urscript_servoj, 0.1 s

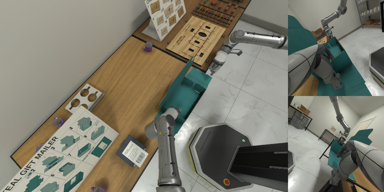R joints 9 51 -19 96 118 -69 -83, 475 -275 757, 2 50 -87, 4 87 50, 30, tips 14 19 122, 17 83 123, 7 47 80, -11 44 71. L joints 53 55 -75 98 123 -42 -65, 524 141 764, -14 -23 -96, 2 97 -23, 29, tips 15 -19 122, 16 -82 123, 6 -47 80, -10 -43 71. Torso joints 720. Base. Camera 528 393 1548, 27 -31 -91, -81 -58 -4
servoj([0.1639, 0.8976, -0.3251, 1.6787, 2.0550, -1.2130, -1.4492]) # right
rq_move(181) # right
set_thumb([0.014, 0.019, 0.122]) # right
set_index([0.017, 0.083, 0.123]) # right
set_middle([0.007, 0.047, 0.080]) # right
set_ring([-0.011, 0.044, 0.071]) # right
servoj([0.9271, 0.9653, -1.3121, 1.7174, 2.1464, -0.7387, -1.1394]) # left
rq_move(183) # left
set_thumb([0.015, -0.019, 0.122]) # left
set_index([0.016, -0.082, 0.123]) # left
set_middle([0.006, -0.047, 0.080]) # left
set_ring([-0.010, -0.043, 0.071]) # left
set_torso([0.720])
set_base([0.000, 0.000, 0.0000])

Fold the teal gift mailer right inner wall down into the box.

servoj([0.1717, 0.8514, -0.3563, 1.6354, 2.0136, -1.2035, -1.4766]) # right
rq_move(182) # right
set_thumb([0.015, 0.018, 0.123]) # right
servoj([0.9259, 0.9520, -1.3150, 1.6945, 2.1528, -0.7549, -1.1384]) # left
rq_move(182) # left
set_index([0.016, -0.083, 0.123]) # left
set_middle([0.006, -0.047, 0.082]) # left
set_ring([-0.010, -0.044, 0.072]) # left
set_base([0.000, 0.000, 0.0002])
